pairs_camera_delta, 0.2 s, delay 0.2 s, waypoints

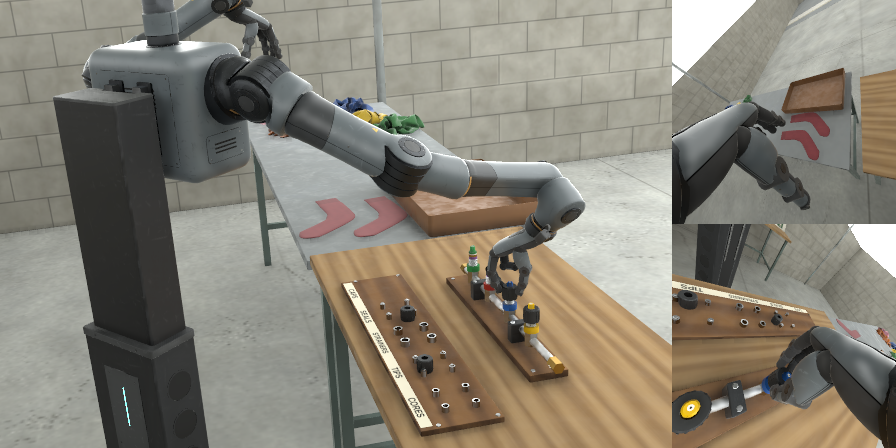R 362 131 1757, 7 94 34, -82 -14 56, 26, tips 17 25 124, 25 66 125, 6 68 125, -13 40 67. L -195 -430 2168, 7 94 33, -61 31 -73, 96, tips 17 13 122, 29 -106 123, 6 -107 125, -18 -107 121. Base. Camera 841, -7 -94 -34

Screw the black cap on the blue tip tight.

R: position x=+0 y=-1 z=+1 rotation rx=-0.1 ry=+1.1 rz=+0.3 grip=-17 thumb thumb_x=+1 thumb_y=+11 thumb_z=-3 index index_x=+0 index_y=-4 index_z=+0 middle middle_x=+0 middle_y=-5 middle_z=-1 ring ring_x=+0 ring_y=+0 ring_z=-2 | L: position x=+0 y=+0 z=-1 | base forward=+0 left=+0 turn_left=-0.1
